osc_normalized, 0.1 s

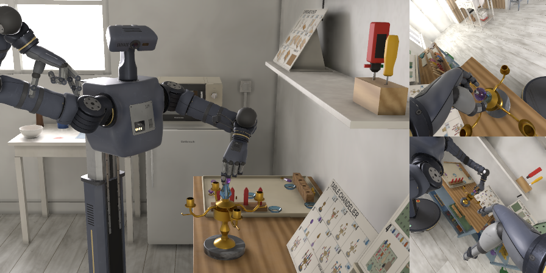R 220 -460 607, 0 0 -100, 50 87 0, 96, tips 15 -12 123, 24 106 124, 6 107 125, -10 40 66, -21 39 60. L 491 13 275, -20 3 -98, -34 94 10, 27, tips 15 -17 124, 15 -76 125, 6 -44 74, -10 -40 66, -21 -39 59. Base. Camera 1294 -1252 829, -56 79 -26, 81 58 1

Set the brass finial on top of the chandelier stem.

[0.000, 0.000, 0.000, 0.000, 0.000, 0.000, -1.00, 0.000, 0.000, 0.000, 0.000, 0.000, 0.000, 0.000, 0.000, 0.000, 0.000, 0.000, 0.000, 0.000, 0.000, 0.000, -0.010, 0.011, 0.080, -0.007, -0.001, 0.014, 0.44, 0.000, 0.000, 0.000, 0.000, 0.000, 0.000, 0.000, 0.000, 0.000, 0.000, 0.000, 0.000, 0.000, 0.000, 0.000, 0.000, 0.000, 0.000]
